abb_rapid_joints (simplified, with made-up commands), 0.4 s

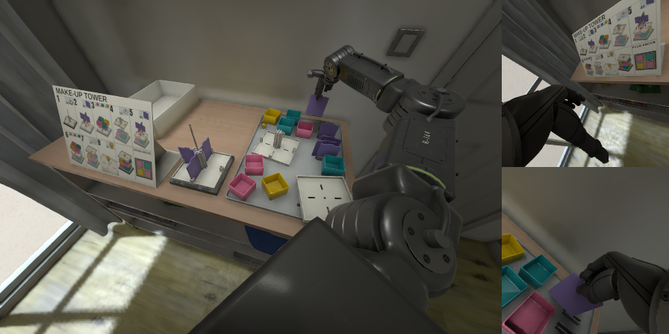R joints 112 82 -111 64 67 -58 40, 490 -708 179, 6 -6 -100, 62 -78 8, 0, tips 14 34 103, 20 45 105, 5 43 105, -8 34 50, -18 34 45. L joints -24 127 30 118 89 -50 57, 504 263 248, 0 0 -100, -100 0 0, 81, tips 13 10 103, 18 -89 104, 3 -90 105, -11 -90 102, -24 -88 86. Torso joints 699. Base. Head -38 49. Camera 115 -49 526, 52 -40 -76, -61 -79 0
T_ROB_R: MoveAbsJ [112.3,81.5,-111.2,63.7,67.4,-57.9,40.1], v10, fine, tool0;
T_ROB_R: g_MoveTo 0.0;
T_ROB_R: Set_thumb [14.0,34.1,103.4];
T_ROB_R: Set_index [20.1,44.9,104.7];
T_ROB_R: Set_middle [5.4,43.1,104.6];
T_ROB_R: Set_ring [-7.8,33.8,50.1];
T_ROB_R: Set_little [-17.6,34.3,44.7];
T_ROB_L: MoveAbsJ [-24.5,127.1,29.6,118.2,88.6,-50.0,56.7], v10, fine, tool0;
T_ROB_L: g_MoveTo 80.6;
T_ROB_L: Set_thumb [12.7,10.3,103.3];
T_ROB_L: Set_index [17.8,-89.0,104.3];
T_ROB_L: Set_middle [3.3,-89.5,105.2];
T_ROB_L: Set_ring [-10.6,-90.1,102.1];
T_ROB_L: Set_little [-23.7,-87.9,85.7];
Set_torso [698.6];
Set_base [0.0,0.0,0.0];
Set_head [-37.9,48.9];

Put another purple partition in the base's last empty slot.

T_ROB_R: MoveAbsJ [115.9,78.8,-116.0,79.8,63.5,-58.4,50.7], v300, fine, tool0;
T_ROB_R: Set_thumb [20.1,74.0,73.7];
T_ROB_R: Set_index [15.0,24.2,92.8];
T_ROB_R: Set_middle [2.5,21.8,88.9];
T_ROB_R: Set_ring [-8.3,34.2,48.5];
T_ROB_R: Set_little [-17.8,35.3,42.4];
T_ROB_L: MoveAbsJ [-24.4,127.0,29.5,118.3,88.5,-50.0,56.7], v10, fine, tool0;
Set_base [0.0,0.1,0.0];
Set_head [-37.8,48.9];
